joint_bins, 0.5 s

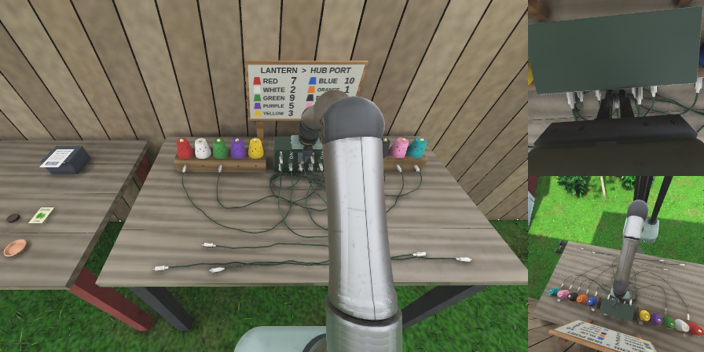R joints -3 44 -5 81 6 41 -5, 699 -3 95, 24 1 -97, 1 -100 0, 12. Torso joints 490. Base. Head 0 46. Camera 12 150 703, 70 0 -72, 0 -100 0

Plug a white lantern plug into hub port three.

128 128 128 127 128 128 128 1 128 128 128 128 128 128
